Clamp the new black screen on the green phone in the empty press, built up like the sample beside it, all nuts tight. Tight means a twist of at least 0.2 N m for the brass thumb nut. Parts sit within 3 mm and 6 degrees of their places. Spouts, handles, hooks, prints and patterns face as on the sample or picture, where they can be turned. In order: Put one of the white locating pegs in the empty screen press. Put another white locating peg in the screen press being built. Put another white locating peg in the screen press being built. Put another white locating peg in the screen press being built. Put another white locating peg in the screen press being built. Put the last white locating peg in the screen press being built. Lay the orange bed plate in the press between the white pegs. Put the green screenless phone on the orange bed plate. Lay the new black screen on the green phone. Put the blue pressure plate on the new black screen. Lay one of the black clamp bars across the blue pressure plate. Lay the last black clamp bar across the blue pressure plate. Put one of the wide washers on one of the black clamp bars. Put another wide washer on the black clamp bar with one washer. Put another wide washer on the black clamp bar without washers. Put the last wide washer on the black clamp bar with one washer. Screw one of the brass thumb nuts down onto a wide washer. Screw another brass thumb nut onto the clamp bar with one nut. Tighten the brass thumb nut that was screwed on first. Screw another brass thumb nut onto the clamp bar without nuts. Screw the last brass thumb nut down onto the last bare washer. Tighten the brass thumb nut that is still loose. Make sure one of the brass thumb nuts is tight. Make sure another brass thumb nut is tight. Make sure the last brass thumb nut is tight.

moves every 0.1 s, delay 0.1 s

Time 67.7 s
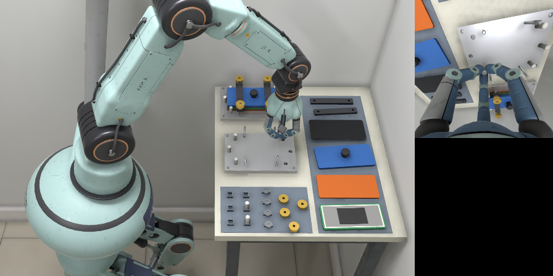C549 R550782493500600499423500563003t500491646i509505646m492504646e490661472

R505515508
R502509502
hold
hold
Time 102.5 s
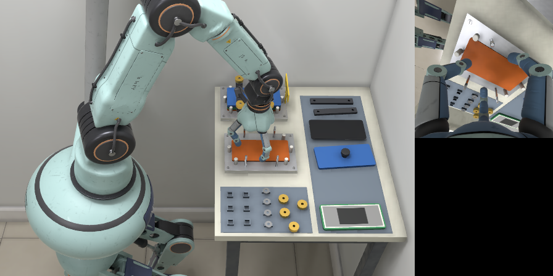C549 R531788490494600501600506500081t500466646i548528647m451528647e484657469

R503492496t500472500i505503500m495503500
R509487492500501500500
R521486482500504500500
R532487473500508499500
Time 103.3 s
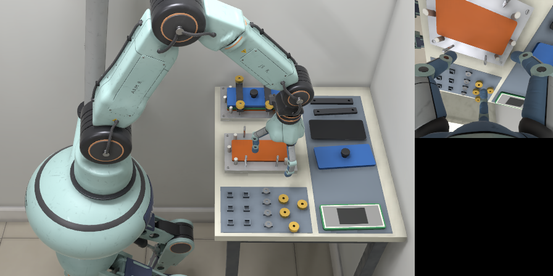C549 R550781473495600502596505473107t500438647i553531647m447531647e487659465

R541500463498540497500
R541500465497542497500
R541500464497543497500
R541500464497542497500
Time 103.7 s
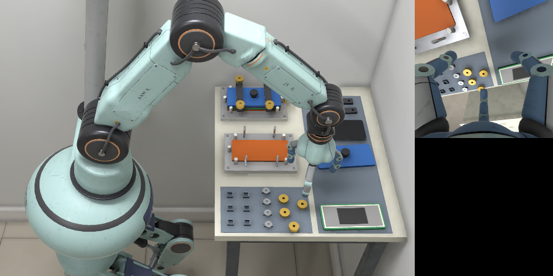C549 R568781457500600501564501423107t500438647i553531647m447531647e497665460

R541502464497537498500
R541505465497531499500
R538511468497524499500
R532516473498516499500
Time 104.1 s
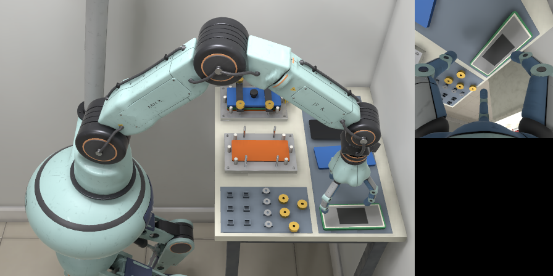C549 R586782441500600497516497401107t500438647i553531647m447531647e509675455

R520519483499509499500
R509519493499504499500
R503512498
R500505500500500500500
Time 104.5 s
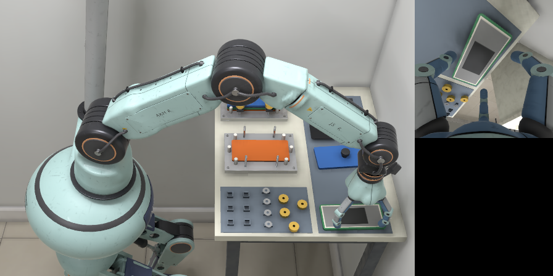C549 R593790435500600495503495400107t500438647i553531647m447531647e517686451

hold
hold
hold
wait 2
R499507500
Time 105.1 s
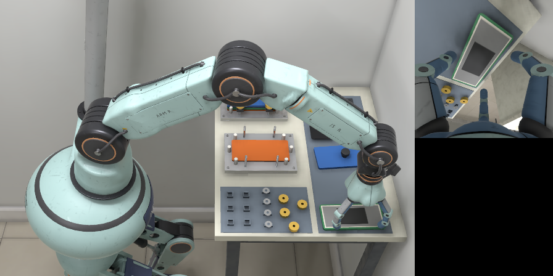C549 R593791435500600495503495400107t500438647i553531647m447531647e518686451

R498514500
R499515500
R500511500
R500506500
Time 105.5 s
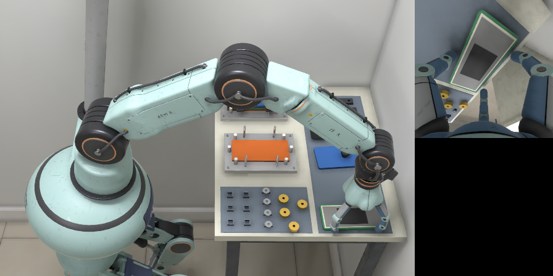C549 R593796435500600495504495400107t500438647i553531647m447531647e519688451

hold
hold
R500500500t500510501i497498500m503498500
hold
Rt500510501
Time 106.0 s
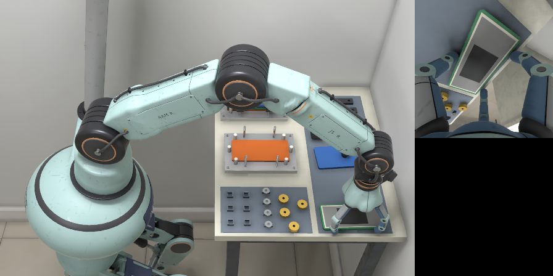C549 R593797435500600495504495400105t500441647i553531647m447530647e519689450

Rt500510500i498498500m502499500
Ri497497500m504497500
Ri497496500
Ri497494500m504495500
Ri497493500m503494500
Ri497492500m503493500
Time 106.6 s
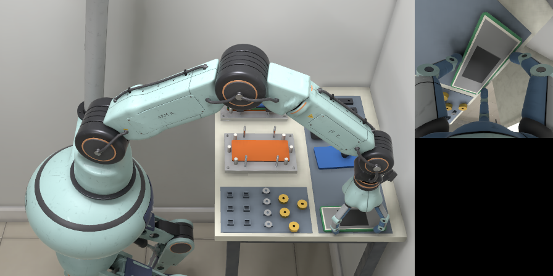C549 R593797435500600495503495400097t500448648i551530646m450530646e519688451

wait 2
R500493500
R499484501
R498472502
R494464505
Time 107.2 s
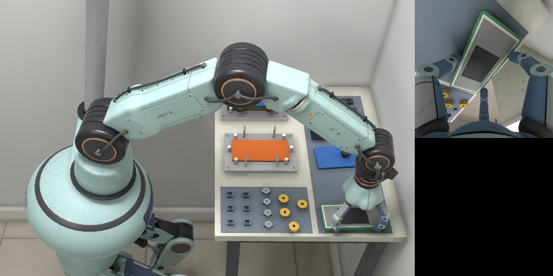C549 R593793435500600495503495400096t500447648i550528647m450529646e518687451

R488463511
R481469518
R475481525
R469491530500501500500
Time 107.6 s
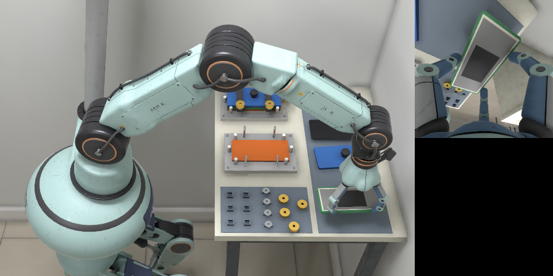C549 R588779439501600495503495400096t500447648i550528647m451529646e510677454

R467497533
R465499534
R465500533500501501500
R466500533
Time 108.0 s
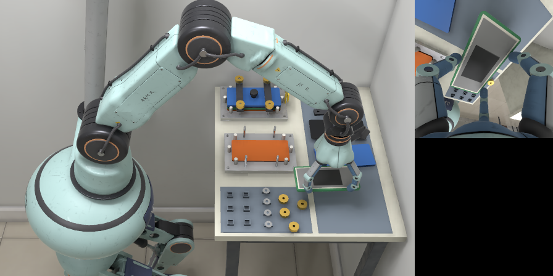C549 R573777453501600495503495400096t500447648i550528647m451529646e499667460

R466500533500501500500
R466500533
R465499533
R466500533500501501500
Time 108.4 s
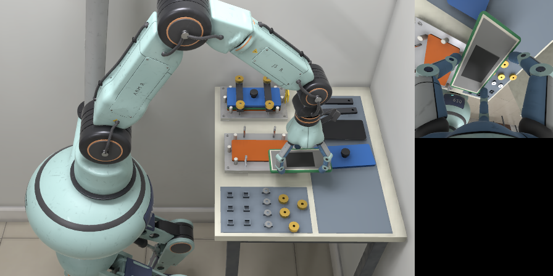C549 R558777468501600494501494400096t500446648i550528647m451529646e489660464

R465501533
R467504532
R472511527
R479517520
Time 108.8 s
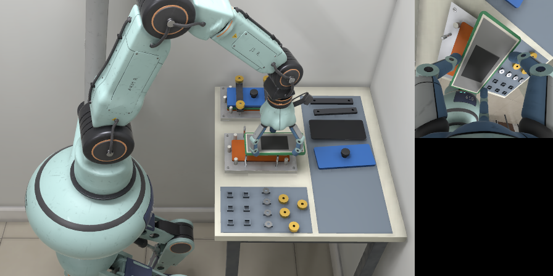C549 R543778482501600494500494400096t500446648i550528647m451529646e481656467

R489519512
R496517505
R499510501
hold
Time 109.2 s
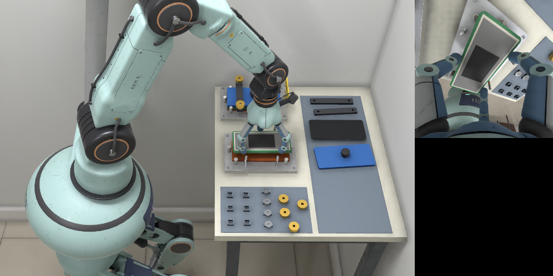C549 R537784488501600494500494400096t500446648i550528647m451529646e483657470

hold
hold
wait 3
R500500499500501499500
R500501498
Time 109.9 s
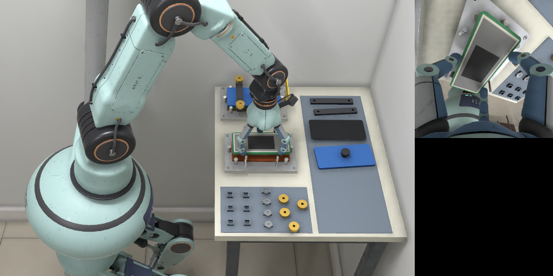C549 R537786488500600494500494400096t500446648i550528647m451529646e484658470

R499502498500501500500
R499503499
R500504500
R500505500
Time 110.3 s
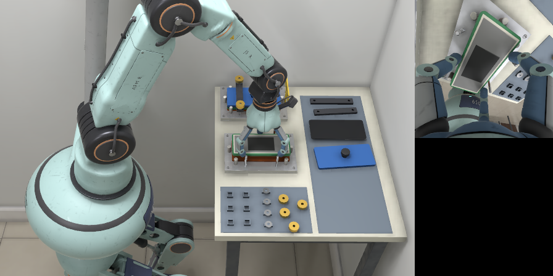C549 R537787487501600494499494400096t500446648i550528647m451529646e484658470

R500505500
R500505500
R500505500
R500505500
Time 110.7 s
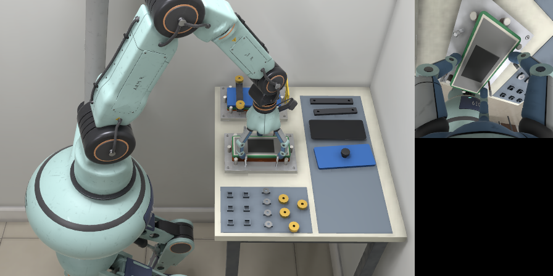C549 R537789487501600494499494400096t500446648i550528647m451529646e486659470

R500504500
R500504500
R500503500
hold
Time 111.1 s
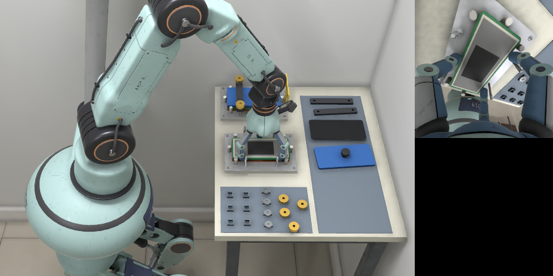C549 R537791487501600494499494400096t500446648i550528647m451529646e487660471

hold
R500501500t500506500i500501500m499500500
R500501499t500502500i500501500m499500500
Rt500499500i501500500m499500500
R500499498t500496500i503501500m497501500
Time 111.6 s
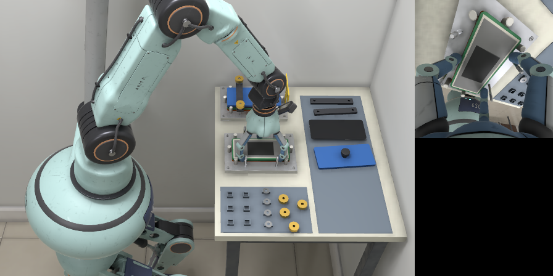C549 R537792487501600494499494400097t500446648i550529647m450530646e488660471

R500492498t500496500i504502500m496502500
R500482499t500497500i503501500
R501469501t500497500m499501500
R503459502t500497499
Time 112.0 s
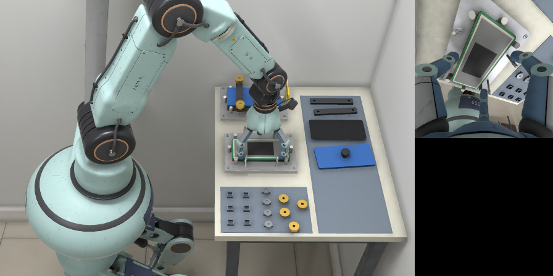C549 R537788487501600494499494400105t500442648i553530647m447531646e485658470

R508454503
R515455505i500501500m500499500
R525465509501500501500
R533477513t500499500
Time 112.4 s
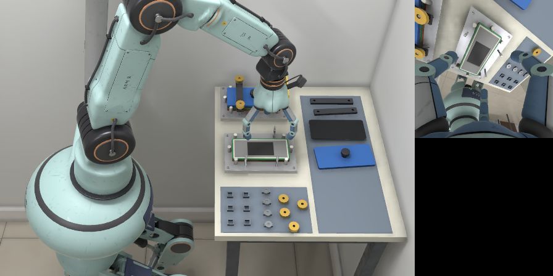C549 R542767489501600494499494400107t500439647i553530647m447531646e475654467

R541490515501500500500
R547497517
R549500517501499500500
R548501517502499500500
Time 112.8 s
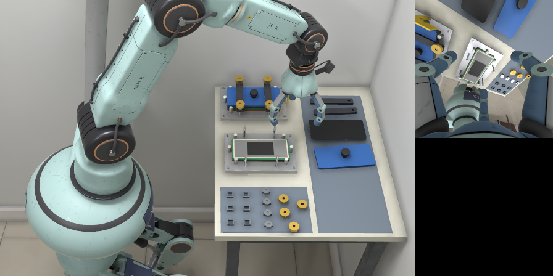C549 R561763496500600496499496400107t500438647i553531647m447531646e486659471

R549501517
R548501517501500499500
R542507516501500499500
R536516514
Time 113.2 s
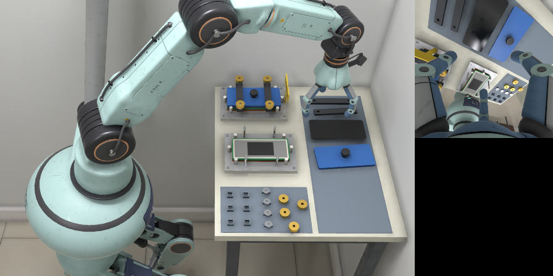C549 R579763502500600497500497400107t500438647i553531647m447531646e502670476

R528530510501500499500
R520542507502499499500
R512546504
R506545502
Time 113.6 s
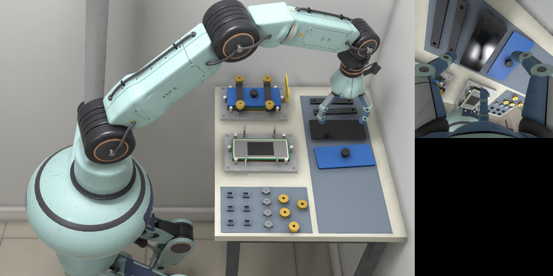C549 R592778507500600499501499400107t500438647i553531647m447531646e514684481

R503534501
R501523500
R500512499
hold
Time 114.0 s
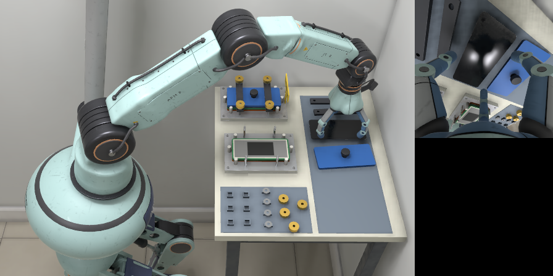C549 R594791507500600499501499400107t500438647i553531647m447531646e519691482

hold
hold
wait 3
R501507500
R502514500
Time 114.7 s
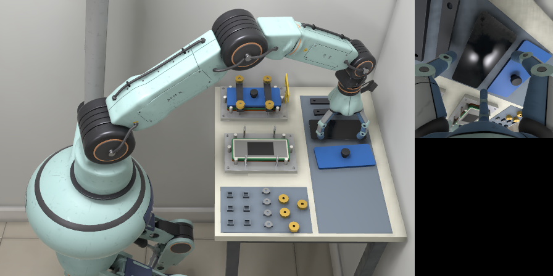C549 R594792507501600500501500400107t500438647i553531647m447531646e519691482

R502514500
R501511500
hold
R500502500
